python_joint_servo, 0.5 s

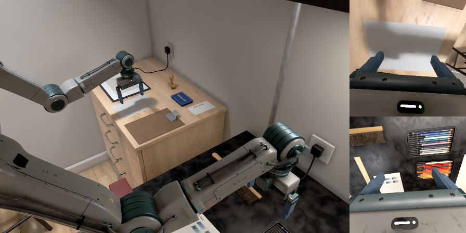R joints 42 23 65 17 -109 -10, 685 -464 160, 0 0 -100, 0 -100 0, 110. L joints 31 15 71 14 -103 -89, 649 383 62, 0 0 -100, -99 -10 0, 110. Torso joints 820. Camera 275 -703 769, 40 69 -60, 85 -53 -5
right.servo_j([0.740, 0.395, 1.131, 0.304, -1.895, -0.174])
right.gripper.move(0.110)
left.servo_j([0.543, 0.267, 1.244, 0.238, -1.793, -1.557])
left.gripper.move(0.110)
torso.move(0.820)

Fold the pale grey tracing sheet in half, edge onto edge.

right.servo_j([0.741, 0.395, 1.130, 0.303, -1.895, -0.174])
left.servo_j([0.552, 0.264, 1.166, 0.230, -1.727, -1.574])
